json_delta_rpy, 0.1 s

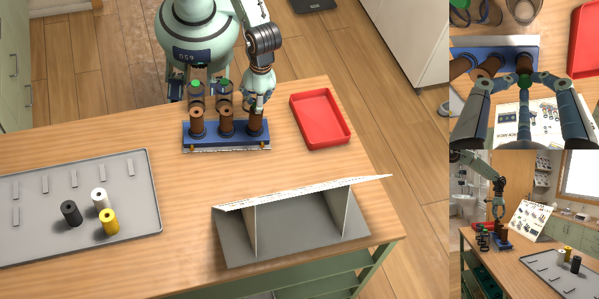R 460 262 165, 0 0 -100, 36 93 0, 25, tips 0 -19 146, 18 11 147, -18 11 147. Base. Camera 1392 249 1276, -56 -5 -83, -10 99 1

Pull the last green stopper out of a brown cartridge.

{"arm": {"grip": 0.07}}
